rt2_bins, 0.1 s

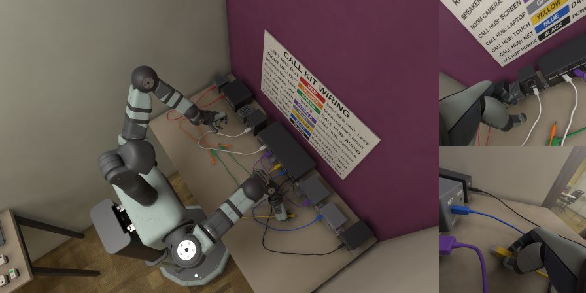R 504 -273 12, 42 -28 -86, -59 -81 -2, 2, tips 13 29 104, 13 50 105, 5 37 59, -8 34 52. L 480 219 205, 8 -20 -98, -94 -33 -1, 13, tips 13 -22 104, 13 -57 105, 5 -37 62, -9 -34 55. Base. Camera 185 -386 1411, 16 39 -91, 83 -55 -9

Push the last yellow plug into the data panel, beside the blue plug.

0 128 128 128 128 128 128 255 127 122 131 127 134 131 128 128 127 128 128 127 128 128 128 128 128 128 215 128 128 128 128 128 128 128 128 128 128 128 128 128 128 128
